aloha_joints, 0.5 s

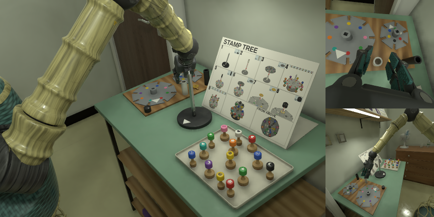R joints 135 7 16 96 34 -24 -85, 857 -20 103, 29 51 -81, 87 -50 -1, 46. Torso joints 499. Base. Camera -14 -983 779, 51 67 -54, 73 -67 -15
[2.364, 0.121, 0.284, 1.672, 0.592, -0.424, -1.485, 0.41, 0.499, 0.000, 0.000, 0.000]

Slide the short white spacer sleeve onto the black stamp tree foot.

[2.289, 0.151, 0.316, 1.673, 0.578, -0.358, -1.521, 0.41, 0.499, 0.000, 0.000, 0.000]
